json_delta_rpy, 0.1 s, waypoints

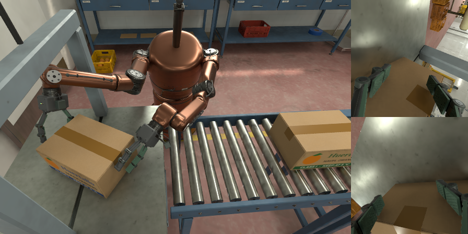R 820 -570 98, 46 -9 -88, -76 47 -44, 111. L 990 -266 86, 63 -64 -44, 38 -24 89, 86. Camera 1382 -109 740, -71 7 -71, 8 100 1

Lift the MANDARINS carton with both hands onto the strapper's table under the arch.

{"right": {"position": {"x": -16.6, "y": 6.0, "z": 27.8}, "rotation": {"roll": -11.8, "pitch": 4.8, "yaw": -1.1}}, "left": {"position": {"x": 9.9, "y": 29.5, "z": 23.3}, "rotation": {"roll": -0.6, "pitch": 0.1, "yaw": -1.6}, "grip": 0.61}}
